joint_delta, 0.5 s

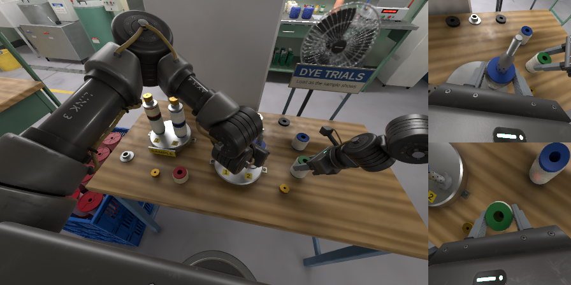R joints 106 50 -125 123 -38 -14 -70, 512 -240 63, 36 35 -87, 71 -71 0, 51. L joints 105 -3 -111 121 -66 -50 3, 501 -66 129, 68 -39 -62, -50 -87 0, 54. Torso joints 665. Base. Head 11 49. Camera 127 15 558, 65 12 -75, 19 -98 0

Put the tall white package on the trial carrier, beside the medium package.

R500501500501500500500497 L440490453472543437460519 B500500500
